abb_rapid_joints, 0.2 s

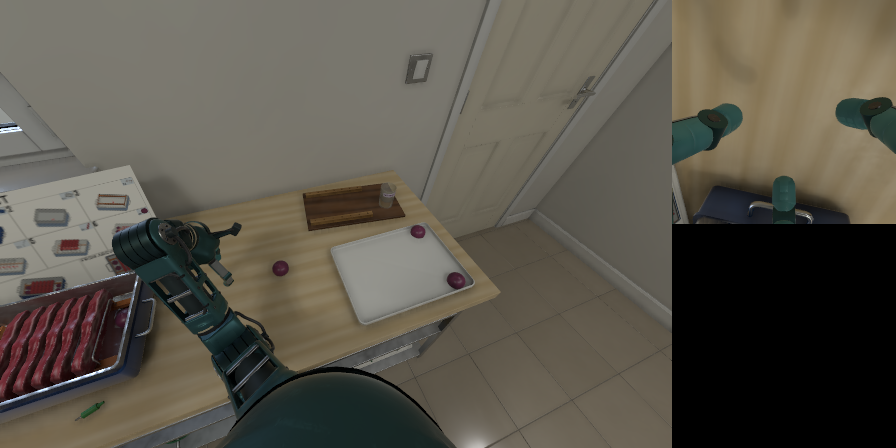R joints -48 38 113 -31 -112 -154, 433 309 118, 7 7 -100, -100 -1 -7, 72, tips 0 -42 153, 43 25 153, -36 21 153. Torso joints 545. Base. Head 0 47. Camera 110 0 639, 68 0 -73, 0 -100 0
MoveAbsJ [-47.9,37.9,113.0,-31.2,-112.1,-153.6], vmax, fine, tool0;
g_MoveTo 72.4;
Set_thumb [0.0,-42.0,152.7];
Set_index [42.9,24.8,152.6];
Set_middle [-36.4,21.0,152.8];
Set_torso [544.7];
Set_base [0.0,0.0,0.0];
Set_head [0.0,47.1];

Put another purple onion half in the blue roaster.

MoveAbsJ [-42.7,36.6,115.2,-34.4,-112.4,-154.4], vmax, fine, tool0;
g_MoveTo 66.4;
Set_thumb [0.0,-37.0,151.7];
Set_index [39.9,22.8,152.5];
Set_middle [-30.4,18.0,151.8];
